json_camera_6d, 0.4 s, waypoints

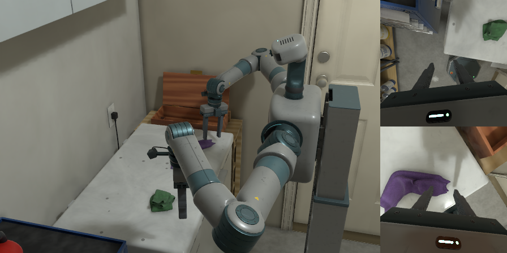R 108 46 2027, -5 90 43, 90 -15 41, 66. L -24 255 1290, 2 89 46, -4 -45 89, 63. Base. Camera 1854, -2 -89 -45
{"right": {"position": [0.108, 0.046, 2.027], "rotation": [-0.435, -0.403, 0.805, 0.899, -0.148, 0.412], "gripper": 0.066}, "left": {"position": [-0.024, 0.255, 1.290], "rotation": [-0.999, 0.038, -0.028, -0.042, -0.455, 0.890], "gripper": 0.063}, "base": [0.000, 0.000, 0.000]}

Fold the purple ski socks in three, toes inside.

{"right": {"position": [0.106, 0.074, 2.043], "rotation": [-0.442, -0.399, 0.803, 0.896, -0.154, 0.417], "gripper": 0.040}, "left": {"position": [-0.024, 0.255, 1.290], "rotation": [-0.999, 0.038, -0.028, -0.042, -0.455, 0.889], "gripper": 0.063}, "base": [0.000, 0.000, 0.000]}
